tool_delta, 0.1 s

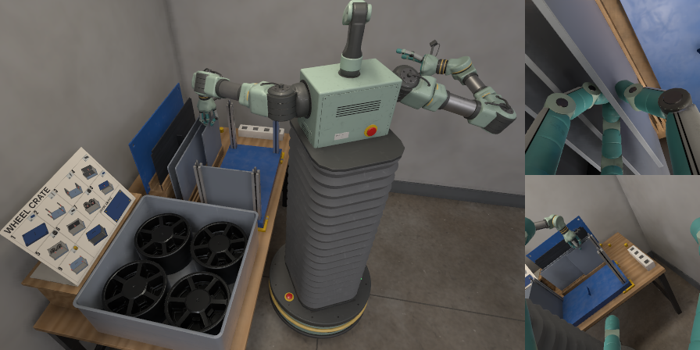R 581 655 1402, -86 13 50, 35 86 37, 142, tips 0 -82 146, 71 41 146, -71 41 146. L -297 970 1446, 0 100 0, 98 0 -21, 0, tips 0 11 146, 4 -4 145, -6 -5 144. Base. Camera 1892, -2 68 73, 100 3 0

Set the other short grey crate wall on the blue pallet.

R500500500t500499501i500500500m500500500 L499500467500500499534t500471480i469520467m530518471 B500500500
